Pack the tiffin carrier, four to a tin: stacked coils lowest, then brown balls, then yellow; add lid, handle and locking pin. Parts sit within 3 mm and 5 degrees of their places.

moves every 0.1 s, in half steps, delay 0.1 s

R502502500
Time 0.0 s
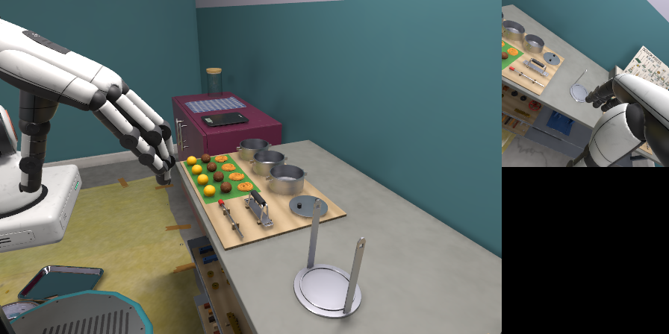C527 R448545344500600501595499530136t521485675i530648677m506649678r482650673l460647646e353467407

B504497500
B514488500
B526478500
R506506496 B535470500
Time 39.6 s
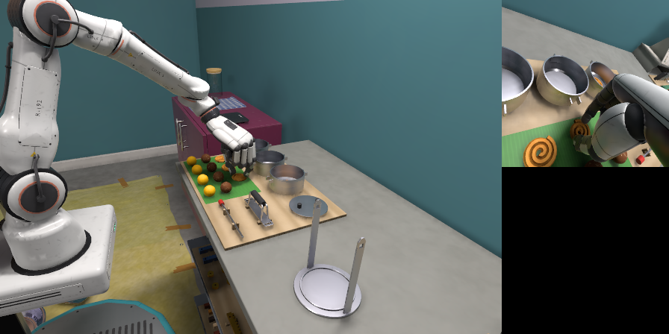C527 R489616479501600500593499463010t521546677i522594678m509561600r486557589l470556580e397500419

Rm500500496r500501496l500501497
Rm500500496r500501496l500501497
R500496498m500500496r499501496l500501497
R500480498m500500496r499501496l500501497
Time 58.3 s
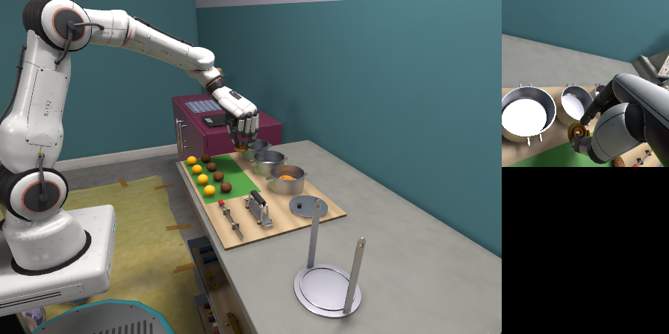C527 R494597495500600500593500463011t521543677i522589678m510563594r485559584l469558576e400503425

R575506428m500501497r500501497
R574506430m500501497r500501497l500501498
R574506430
R572504432
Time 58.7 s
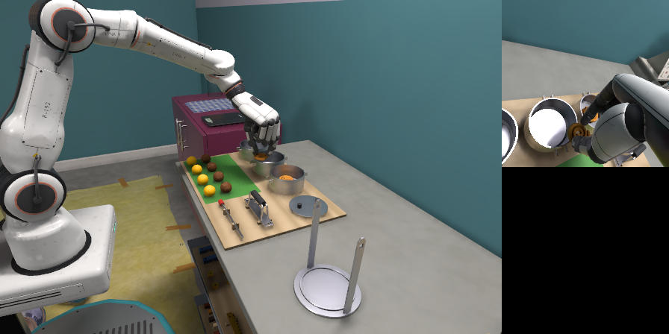C527 R511598480500600500593500463011t521544677i522589679m510564591r486560581l469559573e405503421

R568504436
R555504449
R538504464
R521502479
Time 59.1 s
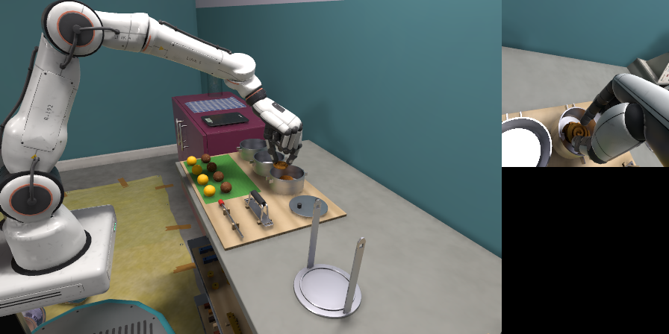C527 R526599467500600500593500463012t521544677i522589679m510564590r486561580l469559573e411505419

R506502492
Rt500508498i501492498
Rt500505499i501495499m499499501r500500501l501500501
Rm499499504r500499503l501499502
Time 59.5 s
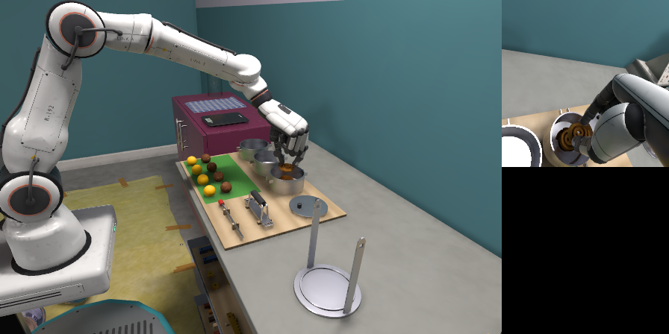C527 R528599464501600500593499463012t521544677i522589679m510564590r486561580l469559573e412505418

R498508498m500499505r500499504l501499503
R498520498l501499503
R498530500
R498532500m500500502r500499501
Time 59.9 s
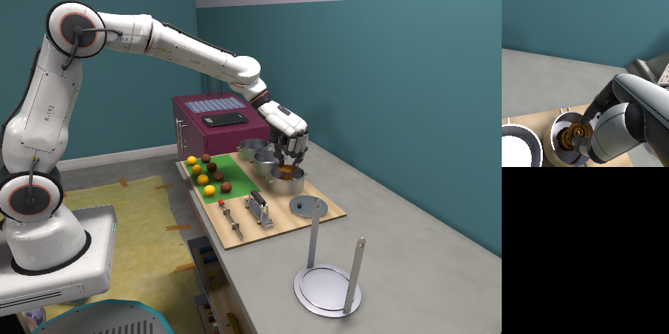C527 R528600464501600500593499463011t521544677i522589679m509563594r486559584l469558576e412505419

R498526500
R498522498
R498516500t500504499i500496499m499500502r500500501l501499502
Rt501501499i500498499m499500503r500500503l500499502
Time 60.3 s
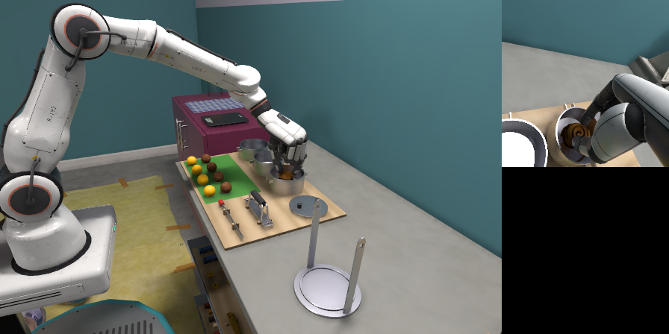C527 R528606464501600500593499463011t521544677i522589679m510562596r486559585l470558577e413506420

Rt500498499i499502499m499502505r500499507l500499502
Rt500498500i499503499m500502505r500499507l500499502
Rt500498500m500500503r500498504l500500502
Ri500501500m500500503r500500502l500500502
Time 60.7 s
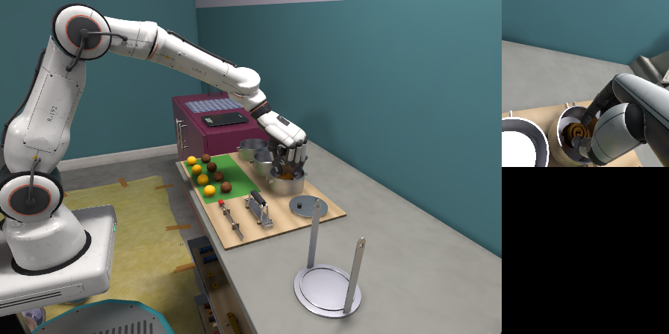C527 R528607464501600500593499463014t521542676i522591678m509564601r486558592l469556580e414506420

Rm500499502l500500502
Rm500499502l501500502
Rm500499502l501500502
Rl501500502
Rm499500501
R500492498l500499501
R498474498
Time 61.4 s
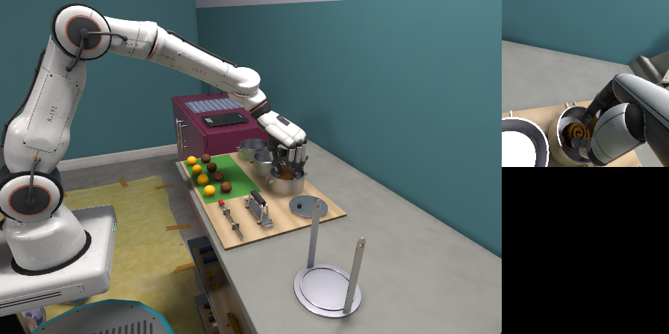C527 R528607464501600500593499463015t521541676i522592678m509562605r486557594l470556584e414506420

R490456497498500500500t500493500i500506500
R476444499496500502500i500507500
R452456495492500504500t500494500
R422484491484500505500i500502500
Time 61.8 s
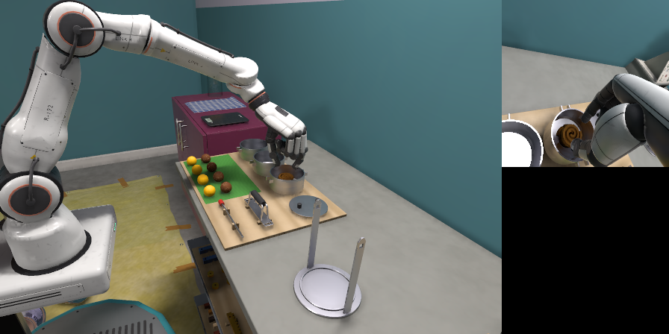C527 R526599464501600498593499463022t521536676i522597678m508562605r486557594l470555584e410504418

R401508488480500507500
R395514488477500509500
R395514486477500509500
R395516488477498509500
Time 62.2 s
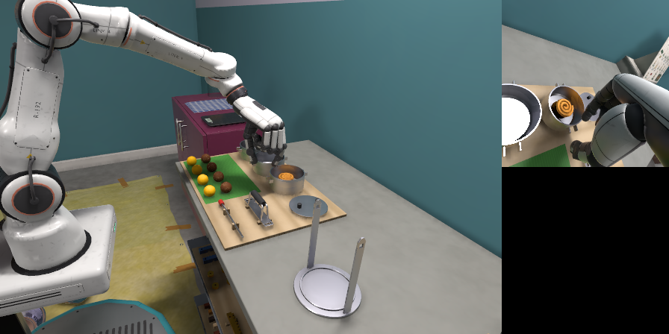C527 R507597460498599486593497463025t521534676i522599678m508562605r486557594l470555584e400500415

R397520488479500511500
R407524488479500511500
R429528490483500509500
R460534494
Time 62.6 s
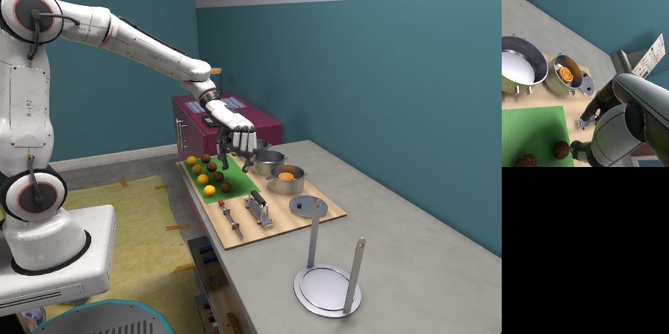C527 R485600457493595471593496464025t521534676i522599678m508562605r486557594l470555584e393498413

R486530497496500504500
R496516498
R498506500i499500500m501500500
hold
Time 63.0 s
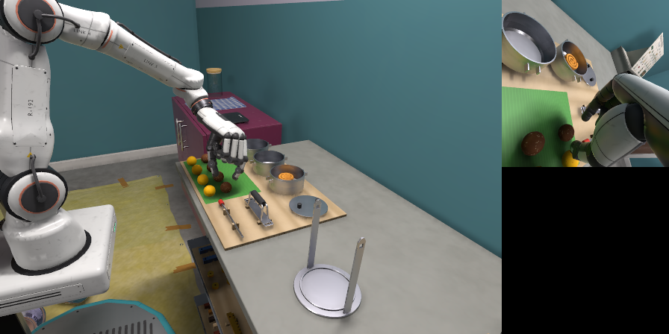C527 R480605456491594467593496465025t521534676i522599678m508562605r486557594l470555584e393498414

hold
R500514500
R500526500
R500532500
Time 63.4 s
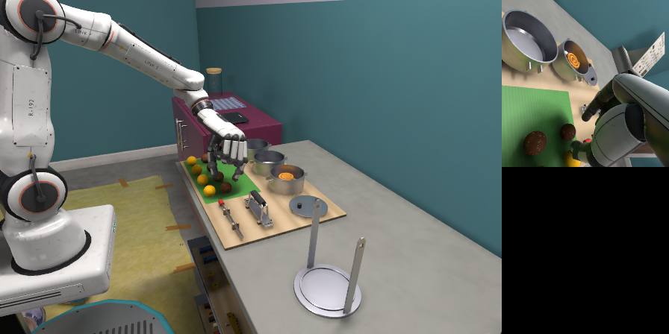C527 R480607456491594467593496465026t521534676i522599678m509562605r486557594l470555584e393499415

R500530500
R500526500
R498520500
R498512498
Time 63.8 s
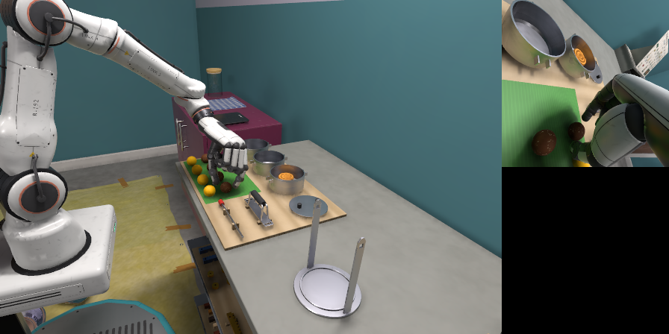C527 R480613456491594467593496465026t521534676i522599678m509562605r486557594l470555584e395500417

hold
hold
Rt500502500i499497500
Rt500504500i499495500
Rt500504500i500495500
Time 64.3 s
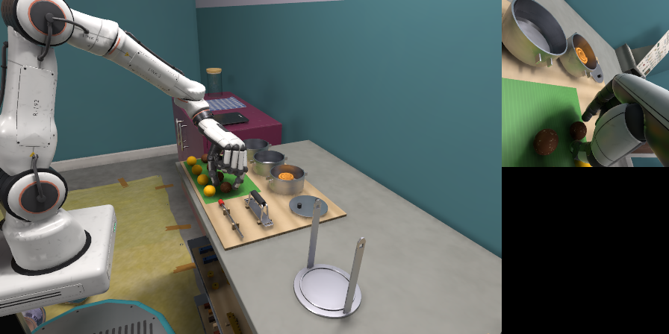C527 R480614456491594467593496465024t521535676i521598678m509562605r486557594l470555584e396500417

Rt500504500i500494500
Rt500503500i500494500
Rt500503500i500494500
Rt500503500i501494500
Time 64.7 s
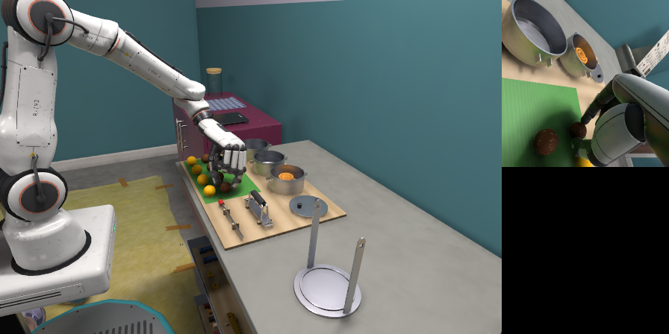C527 R480614456491594467593496465016t521539676i521591678m509562605r486557594l470555584e396500417

Rt500499500i500498499
Rt500503499i501495498m500500499r499500499l500501499
Rt501506499i501494498m500499495r499500496l501501496
hold
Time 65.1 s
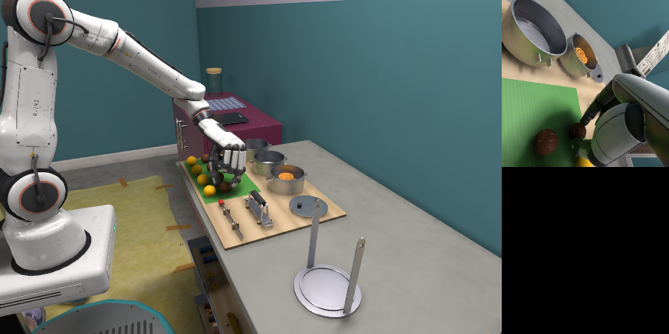C527 R480614456491594467593496465015t521539676i522588678m509562605r486557593l470556584e396500417

R500502500m500500495r500500496l501501496
Rm500500495r500500496l501501497
Rr500501496l501501497
Rm500500496r500501496l500501497
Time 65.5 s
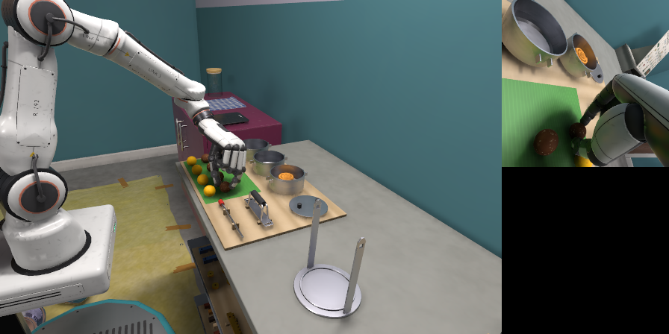C527 R480614456491594467593496465013t522540677i522588678m509562598r486557587l470557579e396500418

R500500500m500500496r500501496l500501497
R500484500
R498466500t500507499i500494499m500501497r500501497l500501498
R500442500
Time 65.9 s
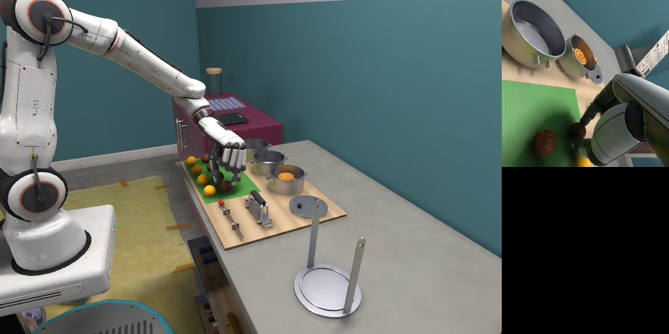C527 R480612456491594467594496465013t522540677i522588678m510562593r486558583l469558575e395500417

R506428506r500502498
R527436524
R547458545
R564484560
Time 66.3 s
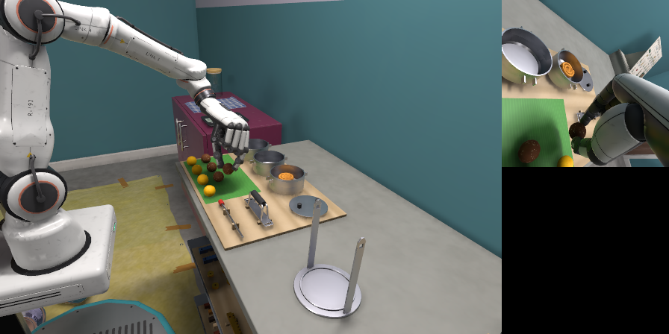C527 R484598460491594467594496465013t522541677i522588678m510563592r486560581l469559574e393499414

R572500567
R574510569
R574510569
R570510566
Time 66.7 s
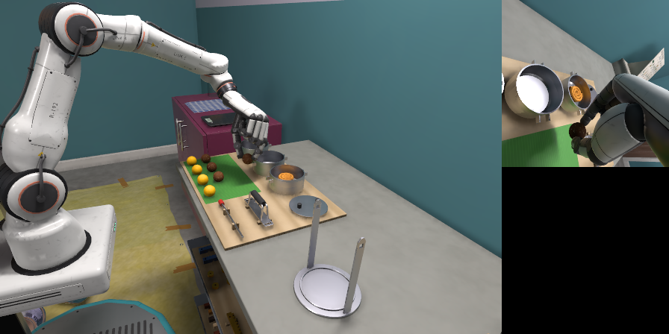C527 R499597474490594466593497464013t522541677i522588678m510563592r486560581l469559574e405506428

R564508560
R545506545
R528504528
R513502513
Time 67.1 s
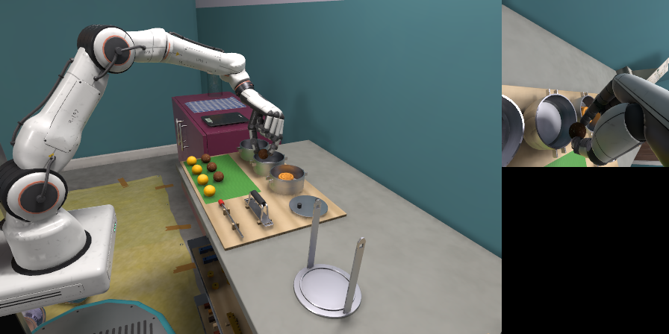C527 R511599486490594466593497465013t522541677i522588678m510563592r486560581l469559574e416516439

R504502504
R500502500
hold
R500502498
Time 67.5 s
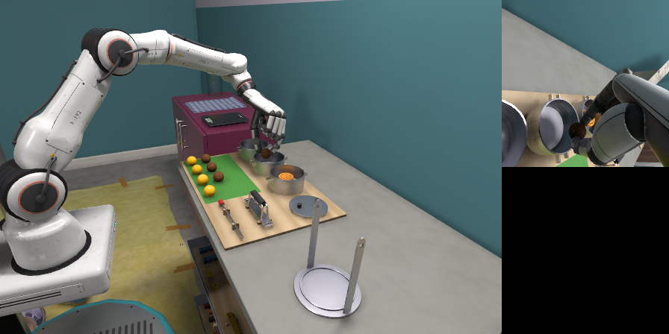C527 R513599487491594467594497465013t522541677i522588678m510563592r486560581l469559574e418518440

R500516498502500500500
R500532498
R500542496
R500540496
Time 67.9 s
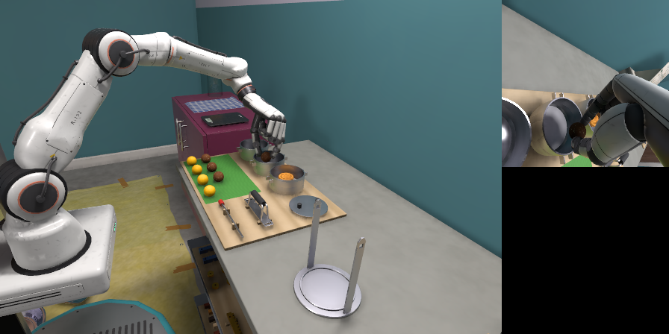C527 R513603487491594467594497465013t522541677i522588678m510563592r486560581l469559574e418518441

R500532498
R500524498t501504499i501495499
R500514498t500501500i500498500
Rt500499500i500501500
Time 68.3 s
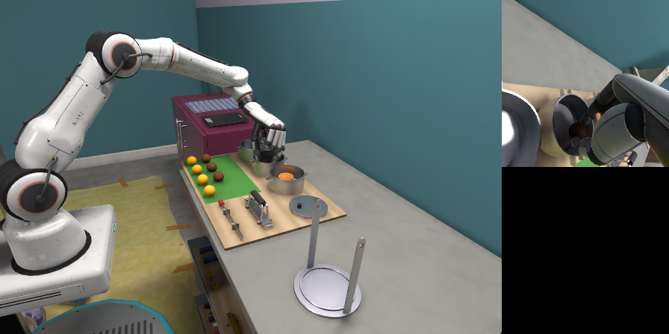C527 R513610486491594467594497465013t522541677i522588679m510563592r486560581l469559574e419520442

R498500500t500499500i500501500
Rt500498500i500502500
Rt499500500i500503500m500500503r500499502l501498503
Rm499501506r500496505l500499504
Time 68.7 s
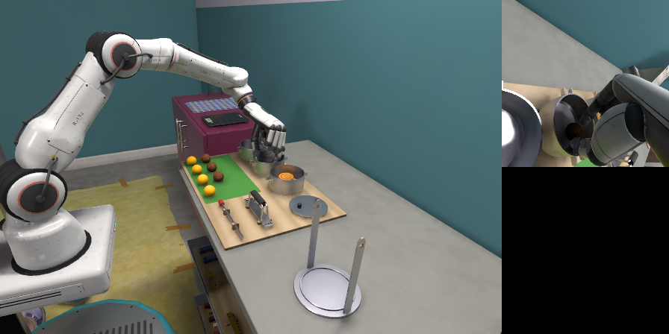C527 R513610487491594467593497465016t522539677i522590679m510563592r486560581l469559574e419520442

Rt500502500m499500506r500498509l500500505
Rt500501500m499501505l500500504
Rm500500503r500501505
Rm500500503r500500503l500500502
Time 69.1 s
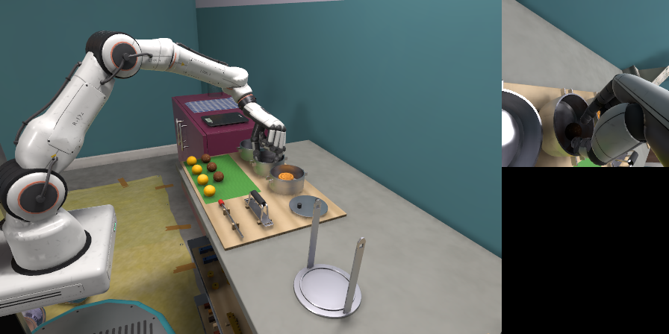C527 R513610487491594467594497465016t521541677i522592679m509563599r486558590l469558580e419520442

Rm500500503r500500503l500500502
Rm500500503
R498498498m500500503r500500501l500499501
R500484498l501499501
R500464500t500499500i499501500m500499502
R496440500502500500500t500493500i499507500m500499502l501499501
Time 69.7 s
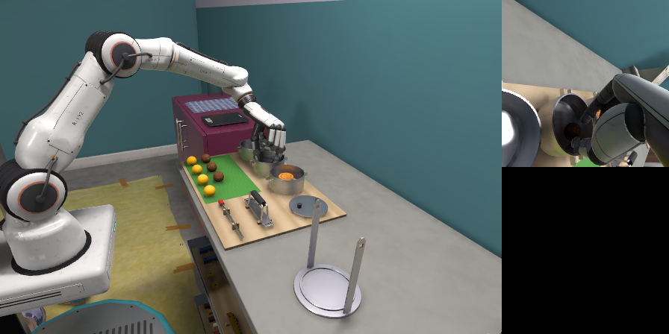C527 R513609486491594467594497465015t521541677i522592679m509563604r486558593l469557583e419519441

R486430499506500498500
R456450497516500493500l500499501
R424484497527500490500
R408504498533500488500
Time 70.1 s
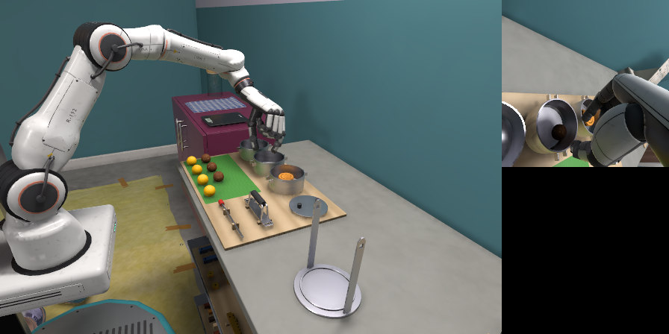C527 R509596487493596473593497465024t521534677i521599679m509562606r486557594l470556584e413513436

R406508498535502486500
R408508498533502488500
R408510498533500488500
R408510498535500488500
